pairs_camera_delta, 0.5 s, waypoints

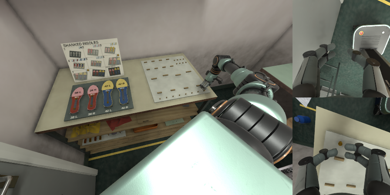R 453 -77 853, 0 62 79, -84 43 -34, 15, tips 0 -17 129, 12 15 131, -12 15 131. L -327 549 508, -9 69 72, 86 -31 40, 30, tips 0 24 145, 12 -23 147, -12 -23 147. Base. Head -36 52. Camera 1512, 0 -61 -79

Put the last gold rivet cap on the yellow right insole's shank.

R: position x=+1 y=+16 z=+23 rotation rx=-0.1 ry=+0.3 rz=-0.2 grip=+1 thumb thumb_x=+0 thumb_y=+0 thumb_z=+0 index index_x=+0 index_y=+0 index_z=+0 middle middle_x=+0 middle_y=+0 middle_z=+0 | L: position x=+0 y=+0 z=+0 grip=+1 thumb thumb_x=+0 thumb_y=+0 thumb_z=+0 index index_x=+0 index_y=+0 index_z=+0 middle middle_x=+0 middle_y=+0 middle_z=+0
